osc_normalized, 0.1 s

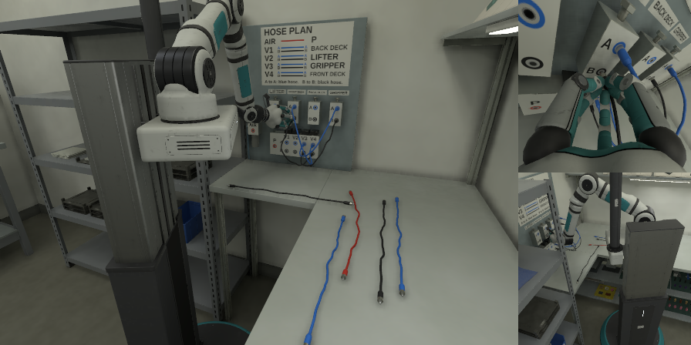R 381 622 265, 78 58 -23, 48 -79 -37, 12, tips 0 -13 147, 12 -4 147, 8 12 147, -8 12 147, -12 -4 147. Base. Camera 224 -713 530, 1 93 -37, 100 -2 -2

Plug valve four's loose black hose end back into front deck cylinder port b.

[0.002, -0.002, -0.002, 0.037, -0.014, 0.083, 1.00, 0.000, 0.000, 0.000, 0.000, 0.000, 0.000, 0.000, 0.000, 0.000, 0.005, -0.001, -0.006, 0.000, 0.000, 0.000, 0.000, 0.000, 0.000]
